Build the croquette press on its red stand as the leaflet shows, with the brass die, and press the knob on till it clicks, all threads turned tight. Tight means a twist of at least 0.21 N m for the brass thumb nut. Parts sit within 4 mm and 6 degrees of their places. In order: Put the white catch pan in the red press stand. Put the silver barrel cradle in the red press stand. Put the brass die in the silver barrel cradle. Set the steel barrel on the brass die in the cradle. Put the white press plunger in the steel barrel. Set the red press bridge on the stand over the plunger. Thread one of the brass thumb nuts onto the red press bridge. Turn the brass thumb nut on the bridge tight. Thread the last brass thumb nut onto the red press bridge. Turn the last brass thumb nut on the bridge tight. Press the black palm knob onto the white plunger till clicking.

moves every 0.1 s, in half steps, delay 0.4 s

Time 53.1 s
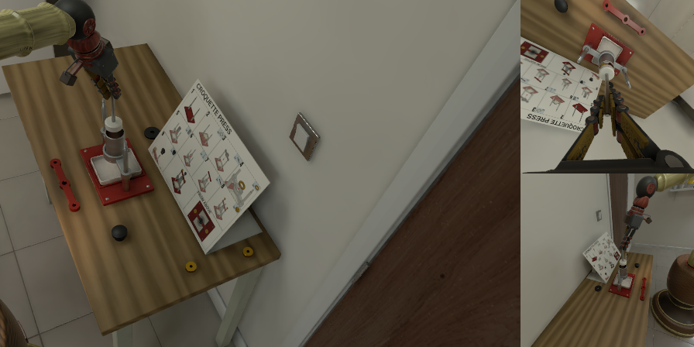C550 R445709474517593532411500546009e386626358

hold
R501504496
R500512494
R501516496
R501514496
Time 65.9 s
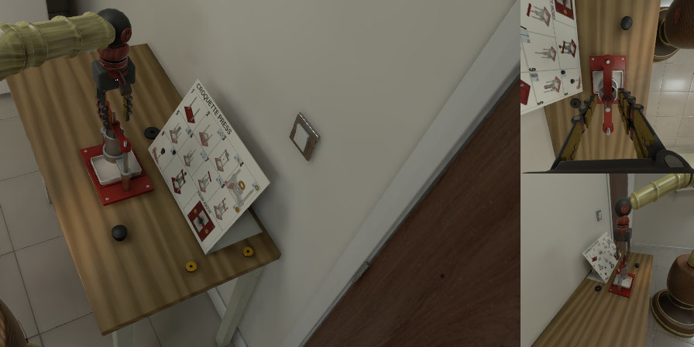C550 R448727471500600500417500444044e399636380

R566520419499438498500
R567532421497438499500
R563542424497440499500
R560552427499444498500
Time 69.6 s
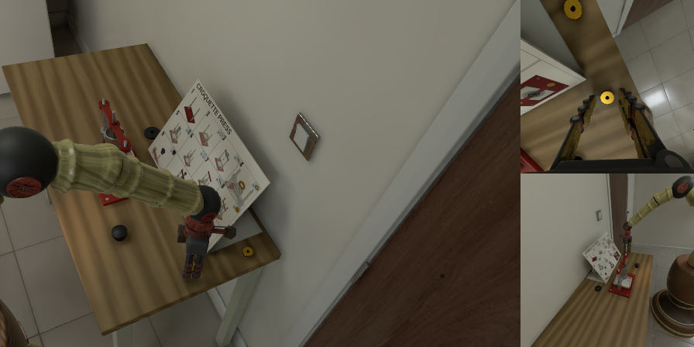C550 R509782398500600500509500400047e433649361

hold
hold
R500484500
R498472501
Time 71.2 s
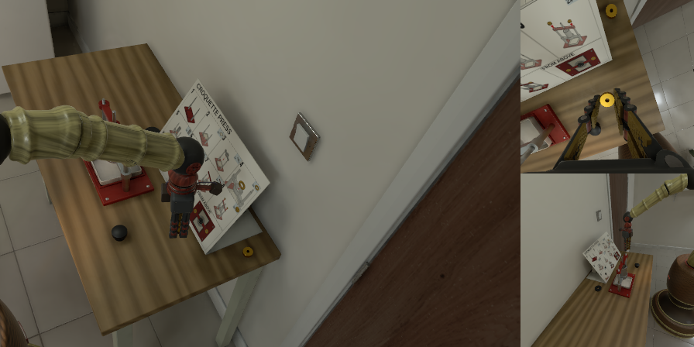C550 R495756412501600499518499402027e417638361

R450422552501478502500
R449424555501478502500
R444434559501478502500
R440444562501480502500
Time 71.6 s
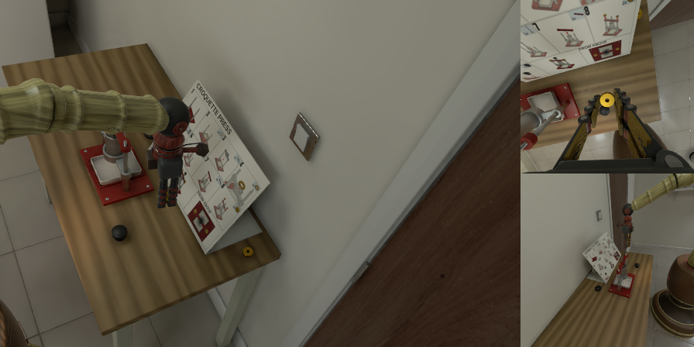C550 R485740424501600499533499406027e408633361

R437464565501482502500
R437478565503484501500
R444494559503488501500
R453506549
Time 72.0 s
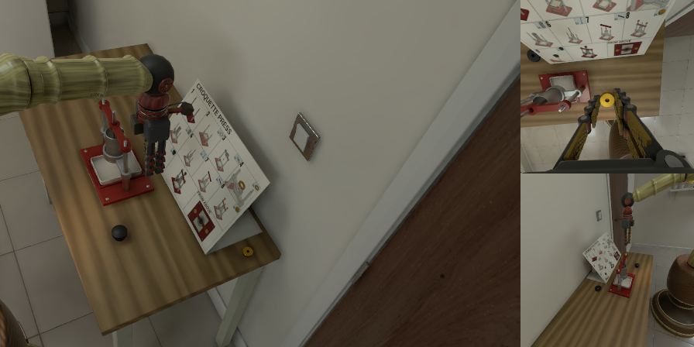C550 R474724436501600499548499412027e402631363

R465518535
R477524520
R488518508
R494512502
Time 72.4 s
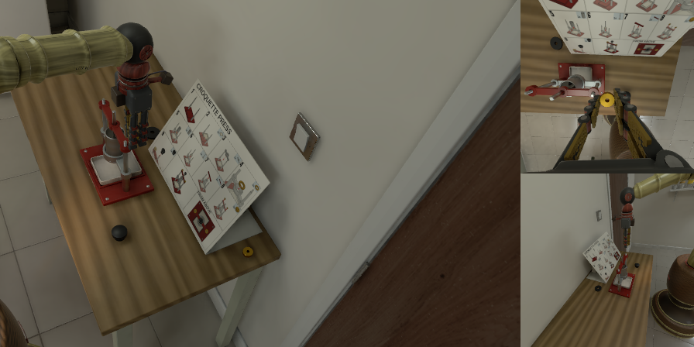C550 R461720450500600500558499419027e399631367

hold
hold
hold
hold
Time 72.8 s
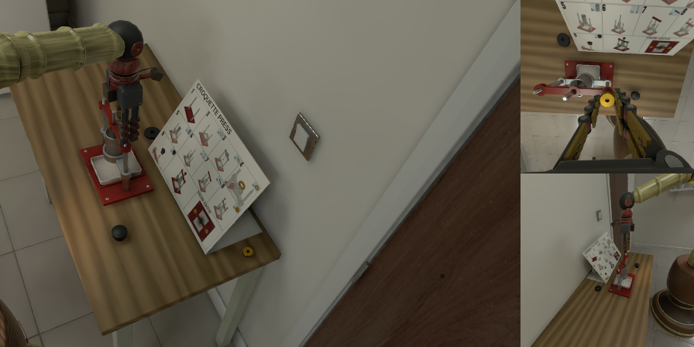C550 R456725456500600500558500419027e399632371

R501496496
R503496495
hold
hold
hold
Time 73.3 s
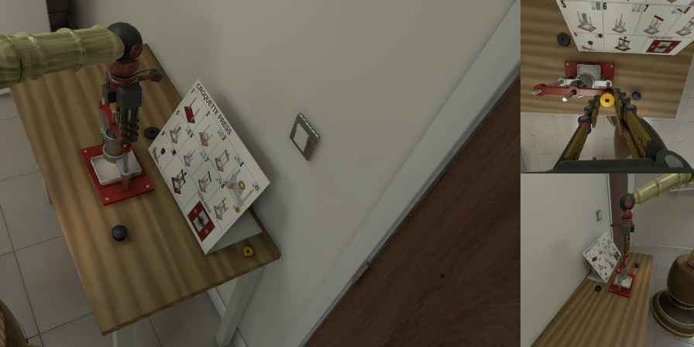C550 R456726456500600500558500419027e399632371

R498504494
R497510492498500501500
R498514494
R499514498
R499514498
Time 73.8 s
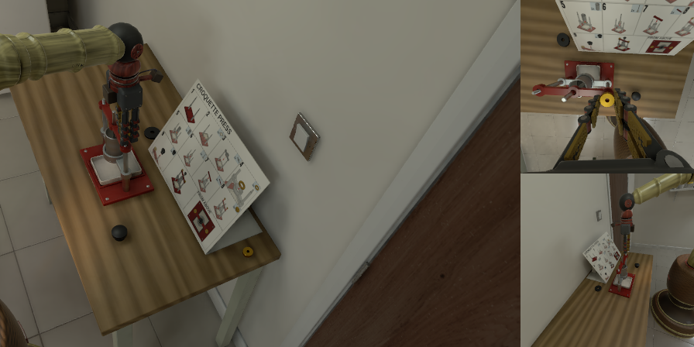C550 R456726456500600500558500419027e399632371

R499512496
R499510496
R499506496
hold
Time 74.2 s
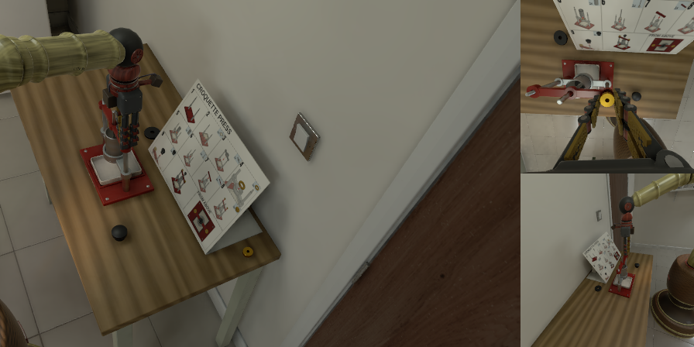C550 R456729456499600499558500419027e399633371

hold
R501502497500522500500
R501502497500548500500
R501502496500578500500
R501502496500600500500
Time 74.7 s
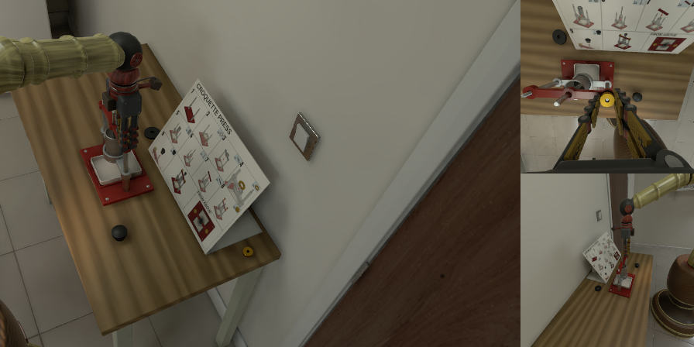C550 R456731455500600499558500419027e400633372

R501502496498610501500
R501502496498612501500
R501502496497612499500
R501502496497612499500
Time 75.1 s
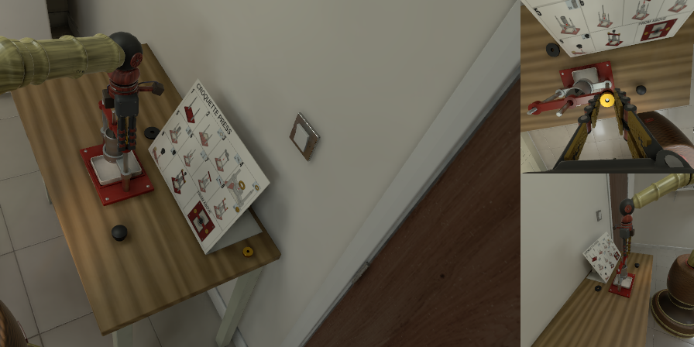C550 R455731456499600499530500405027e400633372

R500502494498612501500
R500502494498612501500
R500502494498612501500
R498502494498612501500
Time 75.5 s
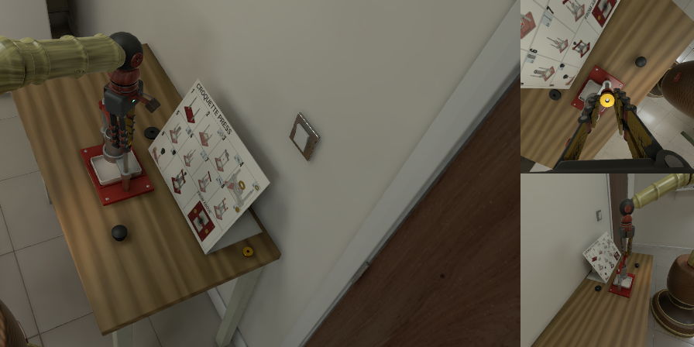C550 R456731456499600499452499412027e400633372

R498502494498612501500
R498502494498612501500
R498502494498614501500
R498502494498614501500
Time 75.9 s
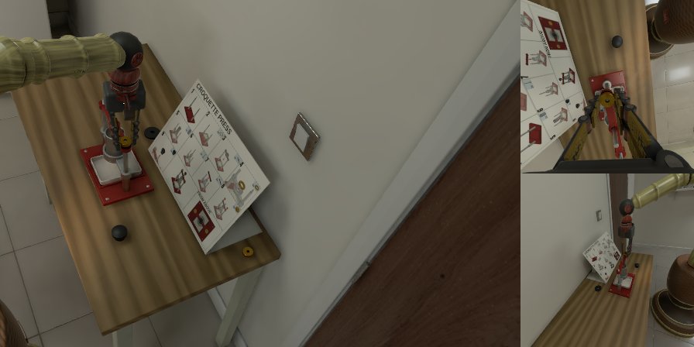C550 R456731456499600499406499465027e400633372

R498502494498612501500
R496502495500612500500
R496502495500612500500
R496502495498612501500
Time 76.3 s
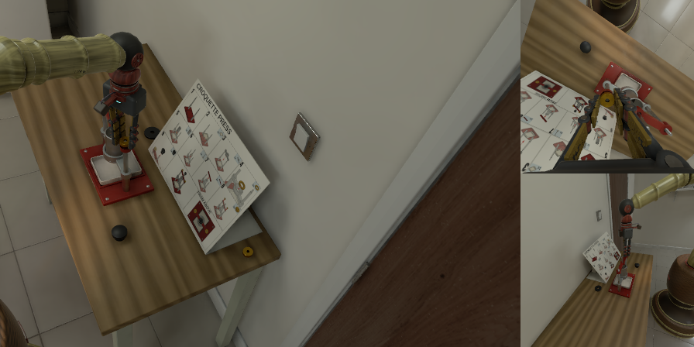C550 R456731456499600499415500553027e400633372

R496502495499612503500
R497502497498612501500
R497502497498612501500
R497502497500612500500
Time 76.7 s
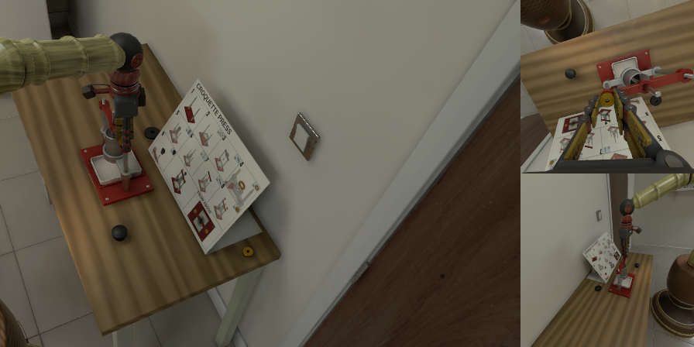C550 R456732456500600500471500596027e400633372

R497502497500612500500
R497502497500612500500
R497502497500612500500
R497502497500610500510
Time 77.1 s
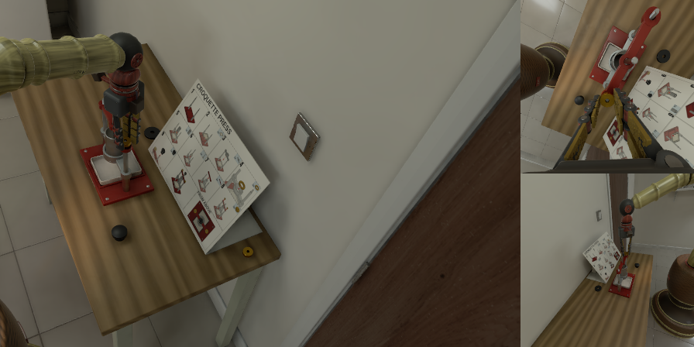C550 R456732455500600499558501582027e400633372

R499502498500590500500
R499502498500566500500
R499502498500536500500
hold
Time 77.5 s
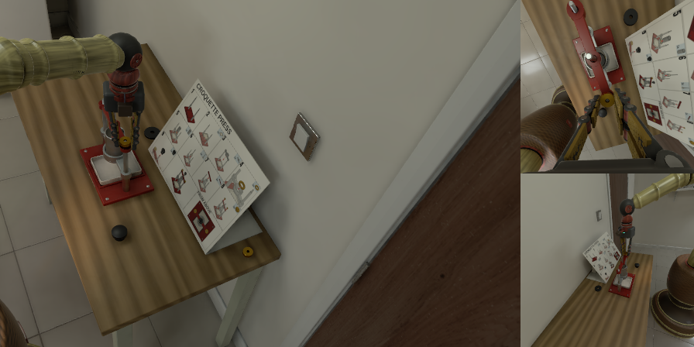C550 R456732455500600500599500514027e399633372

hold
hold
hold
hold
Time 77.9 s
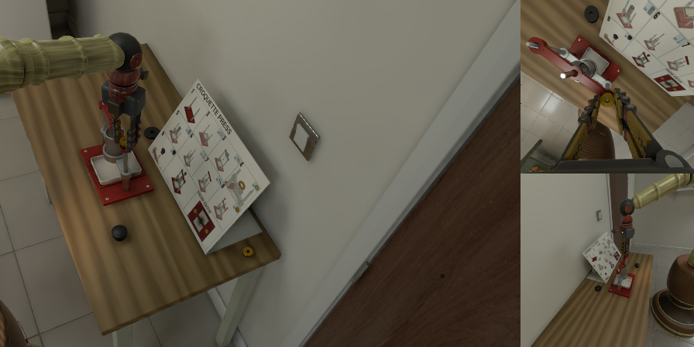C550 R456732455500600499594500465027e400633372

hold
R498494494
hold
hold
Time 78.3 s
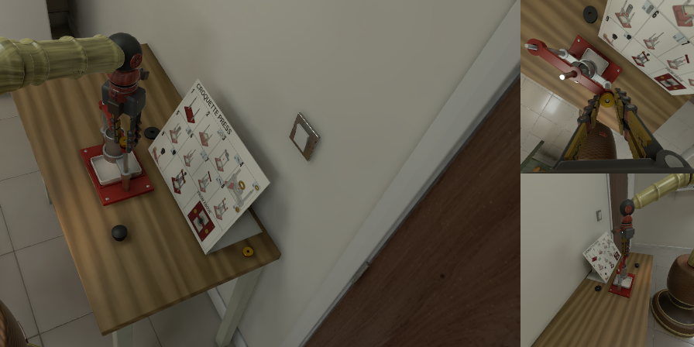C550 R456732456500600499594500465031e400634372

hold
R499498498500478500500
R499496496500452500500
R499496496501422502500
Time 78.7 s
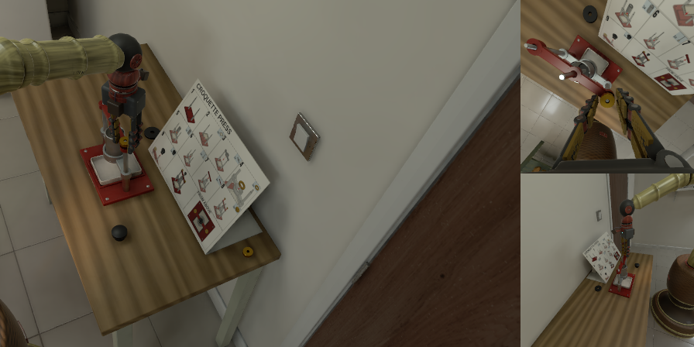C550 R456732455500600499594500465037e399633372

R499496496501398502500
R501496497500388500500
R501496497502388499500
R499496498503388501500
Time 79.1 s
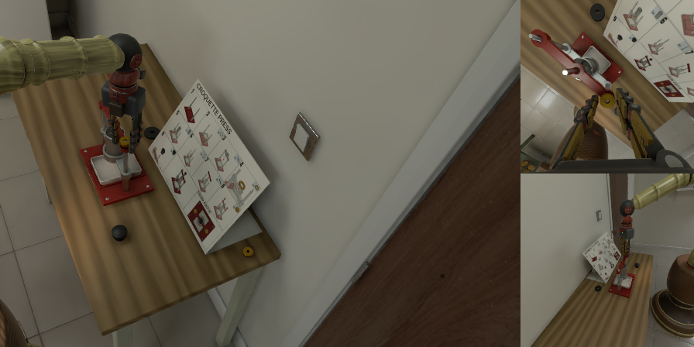C550 R456732455500600499598500481037e399633372

R499496496500386500500
R499496496500386500500
R499496496500386500500
R501496497503386501500
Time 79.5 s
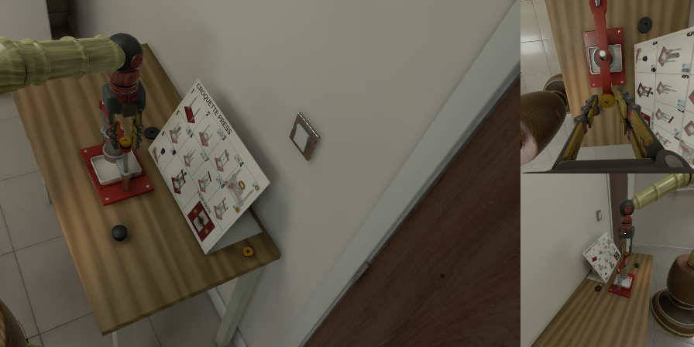C550 R456732456500600499584501555037e400633372

R501496497503388501500
R501496496500388500500
R499496496500386500500
R499496498500386500500
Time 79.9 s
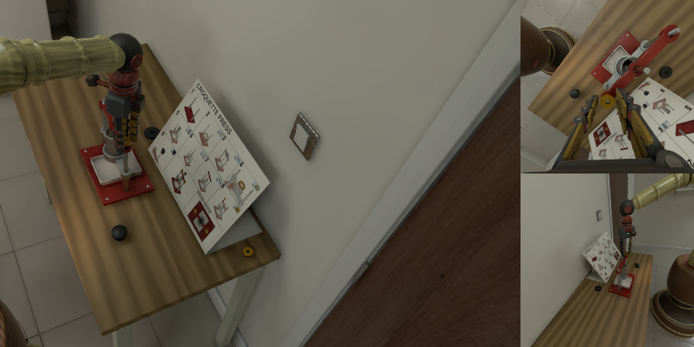C550 R455732455499600499515501599037e400633372

R499496498502388499500
R499496498502388499500
R499496496500386500500
R499496496500386500500
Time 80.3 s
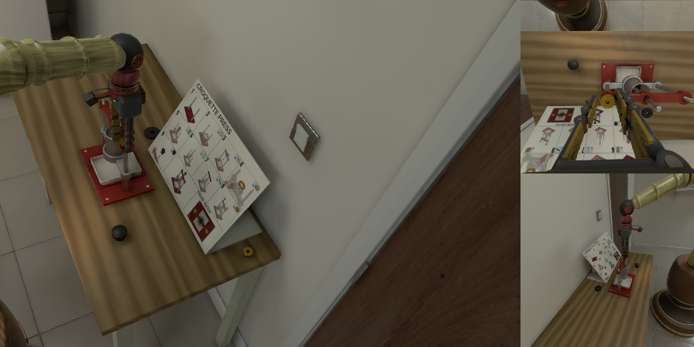C550 R456732455499600499437500578037e400634372

R499496498501386502500
R501496497503386501500
R501496497502388499500
R499496496502388499500
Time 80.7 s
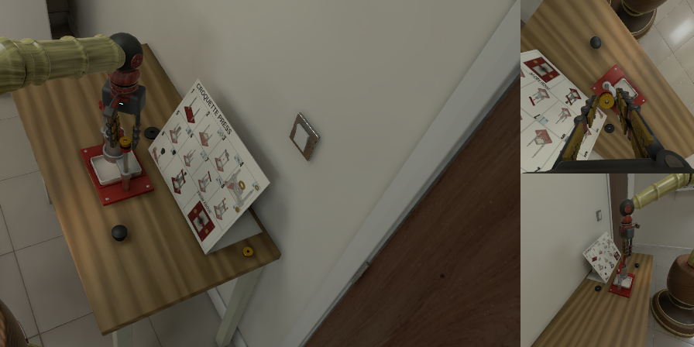C550 R456732455499600499400499506037e400634372

R499496496500386500500
R499496498500386500500
R499496498500388500484
R499496498503388501500
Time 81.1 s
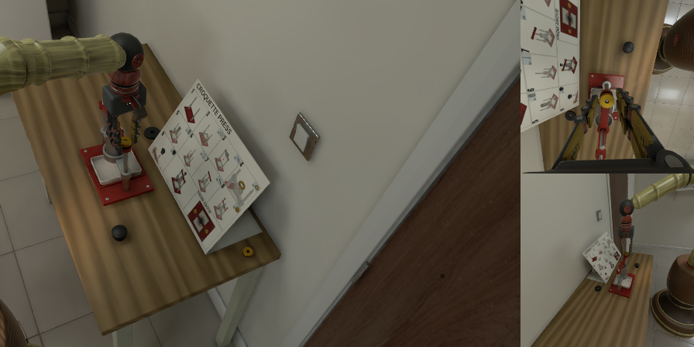C550 R456732455499600499429499430037e400634372

R499496496503390501500
R501496496500410500500
R501496496500438500500
R499496496500488500500
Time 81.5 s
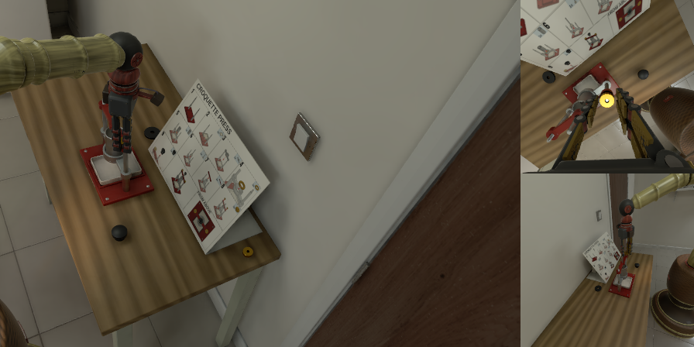C550 R456732456500600498504498400037e400634372

R499496496500536500500
R499496496500576500500
R501496496500600500490
R501496496500612500500
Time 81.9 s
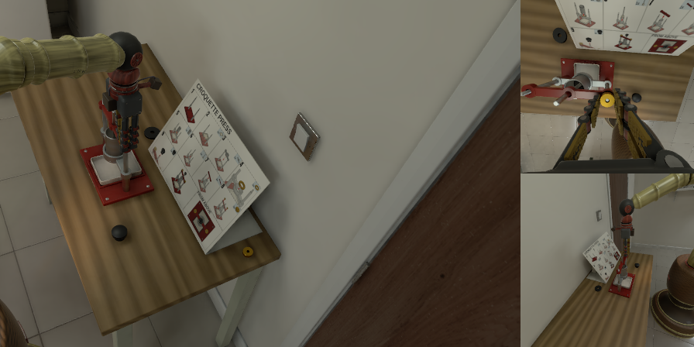C550 R456732456500600499564499423028e400633372

R501496496499614498500
R501496496497614499500
R500496494498614501500
R500496494498614501500
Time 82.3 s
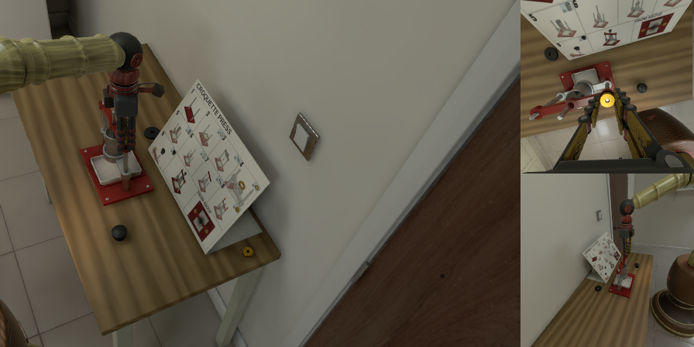C550 R456732456499600499522499402027e400633372

R498498494498612501500
R498498494498612501500
R498498494498614501500
R498498494498614501500
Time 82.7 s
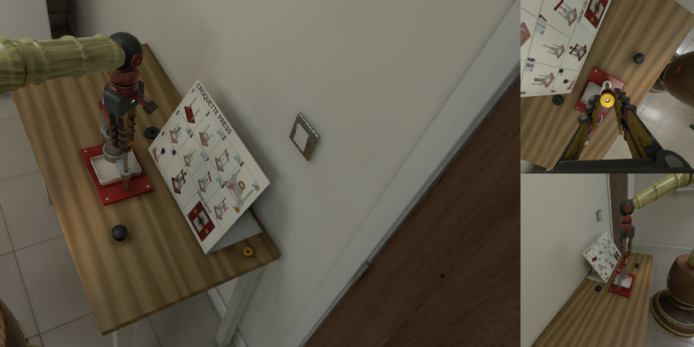C550 R456732456499600499442499418027e400633372

R498498494498614501500
R498498494498614501500
R498498494499614503500
R496498495499614503500
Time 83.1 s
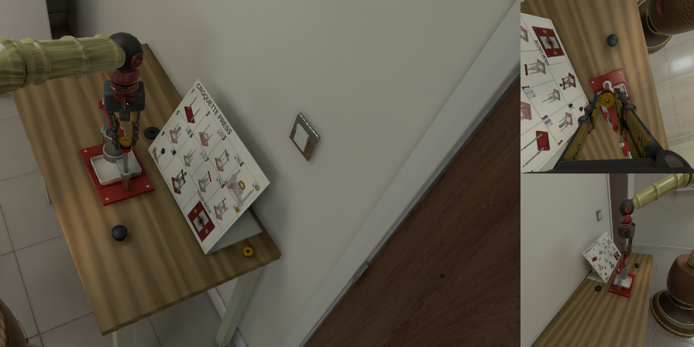C550 R456732456500600500401500487027e399633372

R496498495498614501500
R496498495498614501500
R496498495499614503500
R496498495499614503500
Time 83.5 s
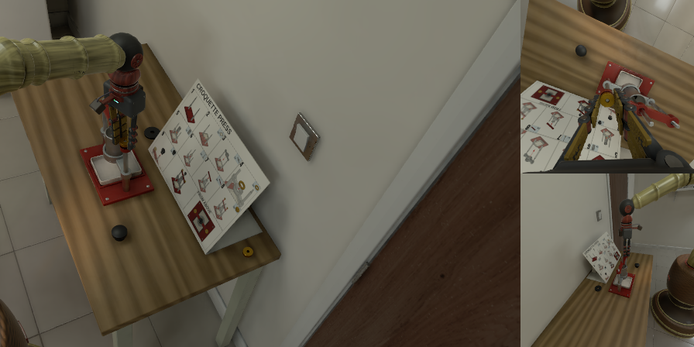C550 R456732456500600500424500565027e400633372

R497498497498614501500
R497498497498612501500
R497498497500612500500
R497498497498614501500
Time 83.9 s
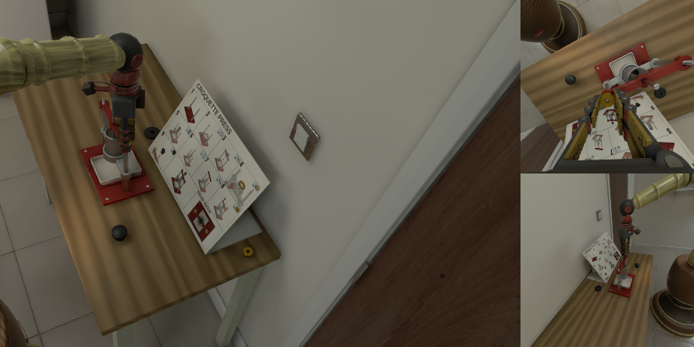C550 R456732456500600500497500600027e399633371

R497498497498614501500
R497498497500614500500
R499498498500610500510
R499498498500590500500
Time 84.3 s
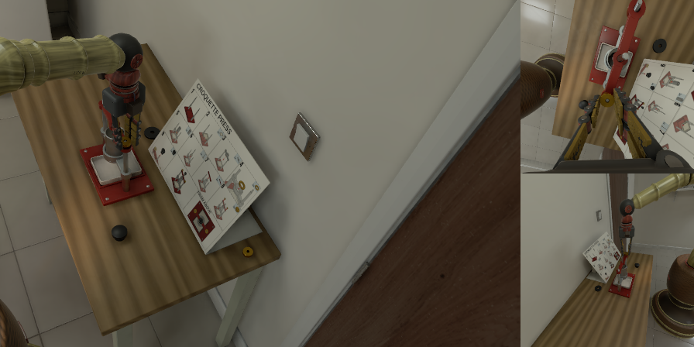C550 R456732455500600500572500570027e399633371

R499498498500566500500
R499498498500536500500
R499496496
hold
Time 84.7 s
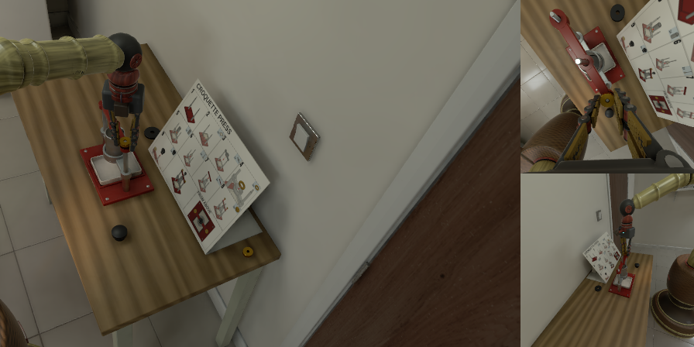C550 R456732455500600499600500494027e399633372

hold
hold
hold
R501498497501478502500
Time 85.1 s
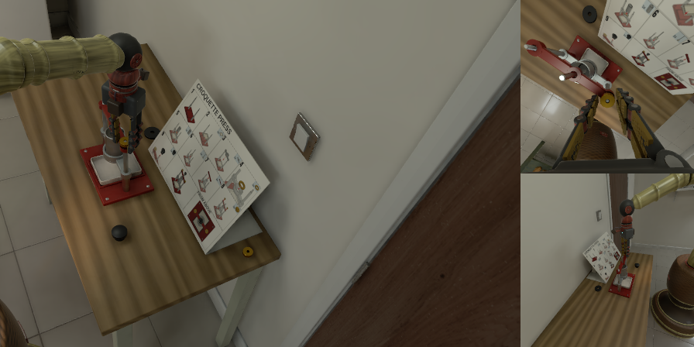C550 R456732456500600499593500464037e399633372

R501496497501454502500
R499496498500426500500
R499496496502406499500
R499496496502396499500
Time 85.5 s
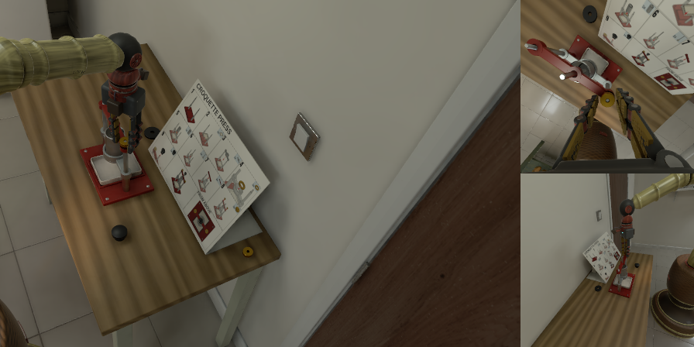C550 R456732455500600499594500466037e399633372

R501496496500394500500
R499496498500394500500
R499498498501394502500
R499496498501394502500
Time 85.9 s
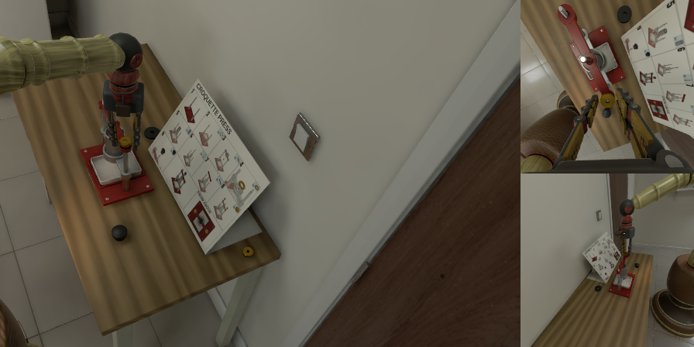C550 R456732455500600500597501523037e399633372

R501496496502394499500
R501496497502396499500
R501496496500396500500
R499496498500394500500
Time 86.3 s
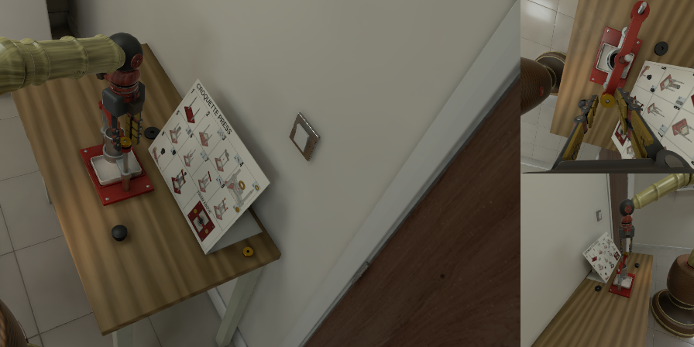C550 R456732456499600499553501585037e400634372

R499496498500394500500
R499496496501394502500
R501496496501394502500
R501496497502394499500
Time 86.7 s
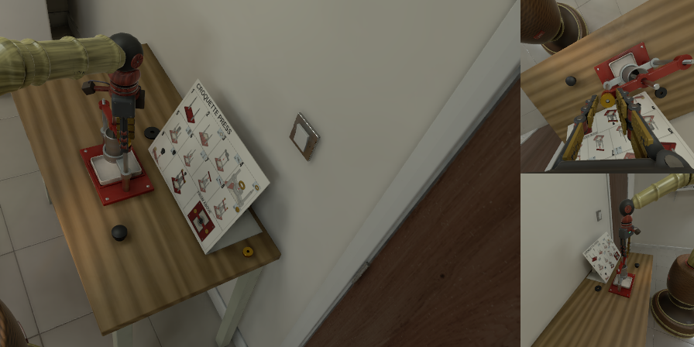C550 R456732455499600499479501598037e400634372

R501496497502394499500
R499496496500394500500
R499496498500394500500
R499496498502394499500
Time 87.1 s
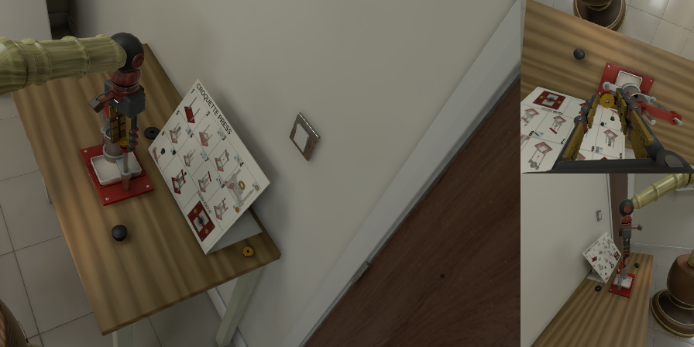C550 R456732455499600499416499554037e400634372

R499496498503394501500
R501496496501394502500
R501498497500394500500
R499498498502396499500
